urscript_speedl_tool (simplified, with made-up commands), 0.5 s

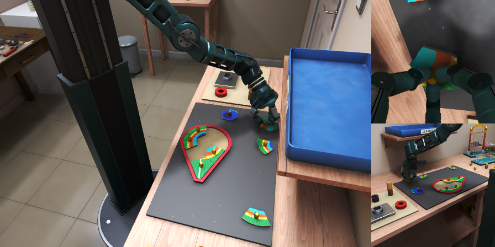R 279 684 777, 30 95 -6, -46 20 87, 9, tips 0 -13 152, 10 6 152, -12 7 152. Base. Camera 723, -4 66 75, 100 6 0

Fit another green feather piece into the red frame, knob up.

speedl(in_tool([0.007, -0.015, -0.077, -0.03, -0.02, 0.33]), a=5)
rq_move(255)
set_thumb([0.000, 0.000, 0.000])
set_index([0.000, 0.000, 0.000])
set_middle([0.000, 0.000, 0.000])
set_base([0.000, 0.000, 0.000])
